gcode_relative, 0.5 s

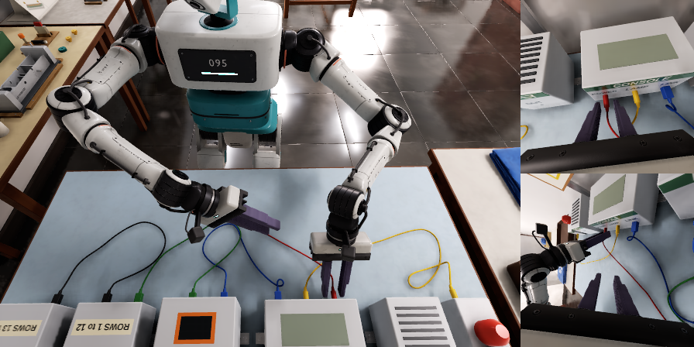R 514 160 929, -1 77 -64, 0 -64 -77, 29. L 631 327 829, 50 4 -87, 8 -100 0, 30. Base. Camera 781 160 1544, -57 -5 -82, -7 100 -1

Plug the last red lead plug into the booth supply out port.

T1 G91 G1 X6.1 Y-98.1 Z-7.5 A-10.6 B-5.4 C-1.8 S29.5
T2 G91 G1 X-61.2 Y-53.0 Z45.5 A0.0 B-0.3 C-17.4 S30.4
